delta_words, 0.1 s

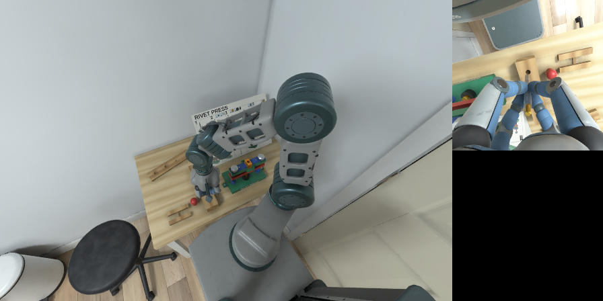R -74 646 305, 0 100 0, -84 -1 54, 7, tips 0 -12 157, 12 0 157, 0 13 157, -13 0 157. Base. Head -28 52. Camera 794, 0 79 62, 100 0 0

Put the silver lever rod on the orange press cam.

R right 17 up 48 away 13 ccw 2 close 7t500512494i482500490m500482489r517500491 B500500500 E501500
